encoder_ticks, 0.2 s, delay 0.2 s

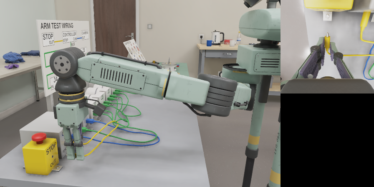R joints -72 103 83 70 -101 -102 -1, 717 354 62, -1 -1 -100, 2 -100 1, 12. Torso joints 575. Base. Camera 457 906 398, 15 -95 -28, -99 -15 0
1227,3224,2988,2846,898,892,2033,12,575,0,0,2048

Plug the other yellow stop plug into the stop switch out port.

1285,3215,3003,2772,922,902,2054,0,576,0,0,2048
